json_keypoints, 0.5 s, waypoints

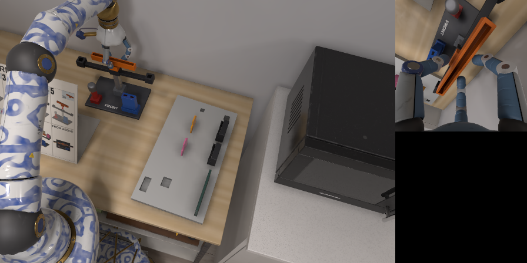R 667 62 197, -6 2 -100, 100 2 -6, 45, tips 0 -31 146, 26 15 147, -26 15 146. Base. Camera 10 -351 1018, 49 6 -87, 27 -96 8
{"arm": {"points": [673.8, 59.7, 316.5, 634.4, 61.6, 198.7, 699.0, 62.9, 194.9], "thumb": [0.0, -31.0, 146.5], "index": [26.0, 15.1, 146.7], "middle": [-25.9, 15.2, 146.3]}, "base": [0.0, 0.0, 0.000]}

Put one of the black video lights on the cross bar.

{"arm": {"points": [672.4, 55.7, 338.5, 629.6, 59.0, 220.8, 701.1, 58.0, 216.6], "thumb": [0.0, -34.4, 146.5], "index": [29.7, 16.6, 146.4], "middle": [-29.1, 16.9, 146.8]}, "base": [0.0, -0.2, 0.000]}
